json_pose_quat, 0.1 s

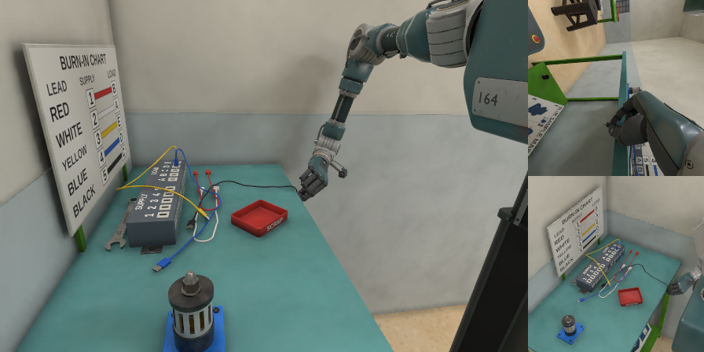R 259 -394 795, 73 19 -66, -5 97 22, 0, tips 15 40 124, 17 55 125, 7 44 69, -10 40 61, -21 40 55. Base. Camera 516 367 1194, -17 -91 -39, -98 17 4
{"arm": {"position": [0.259, -0.394, 0.795], "rotation": [0.398, 0.020, 0.910, 0.112], "gripper": 0.000, "thumb": [0.015, 0.040, 0.124], "index": [0.017, 0.055, 0.125], "middle": [0.007, 0.044, 0.069], "ring": [-0.010, 0.040, 0.061], "little": [-0.021, 0.040, 0.055]}, "base": [0.000, 0.000, 0.000]}

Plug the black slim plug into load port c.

{"arm": {"thumb": [0.017, 0.060, 0.115], "index": [0.020, 0.035, 0.115], "middle": [0.007, 0.044, 0.065], "ring": [-0.010, 0.041, 0.057], "little": [-0.021, 0.040, 0.052]}}
